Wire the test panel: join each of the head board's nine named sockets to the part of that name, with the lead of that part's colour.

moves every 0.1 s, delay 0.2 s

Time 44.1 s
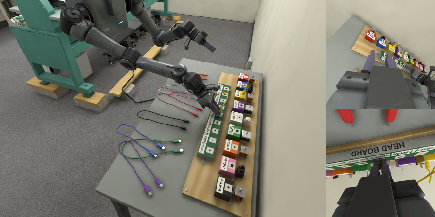C544 R572671420566570473537500593012e458628479 L577634514577545455475458413033e495656605

hold
R500498501
hold
hold
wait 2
R500500500
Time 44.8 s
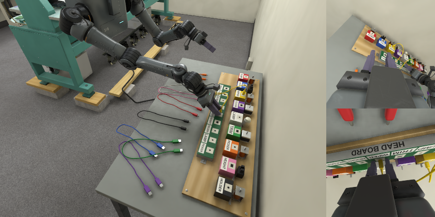C544 R572670420566570473537500593033e458628480 L577634514577545455475457413033e495656605

hold
R500501500
hold
R500501500
R499500500
R496497501
R492493503
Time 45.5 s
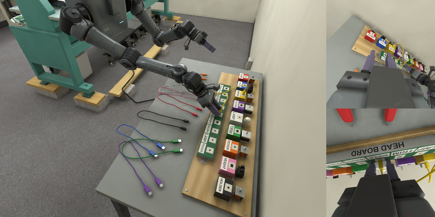C544 R572670420566570473537500593033e458628480 L577634514577545455475457413033e495656605

R485485506
R478478509
R471474512499500500500
R468472513497498501500
R471475511492491503500e480524502 L499501497501500500500
